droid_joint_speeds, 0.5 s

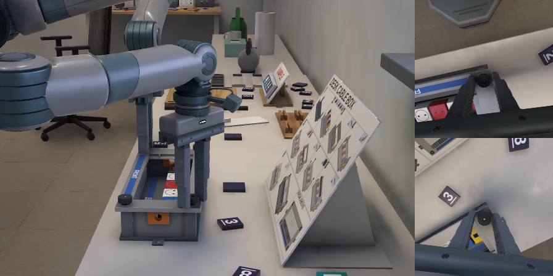R joints 87 50 -87 100 -92 91 90, 614 -305 85, 0 0 -100, -63 -78 0, 37. L joints 107 19 -112 117 -83 68 -90, 486 30 84, 1 0 -100, 7 100 0, 37. Torso joints 599. Base. Camera 672 -1434 533, -3 96 -28, 100 3 0

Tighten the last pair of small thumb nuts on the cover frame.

[0.02, 0.00, -0.03, 0.00, 0.01, -0.01, -2.08, 0.71, 0.10, -0.04, -0.11, 0.01, 0.05, -0.12, 2.07, 0.71, -0.001, 0.000, 0.000, 0.000]
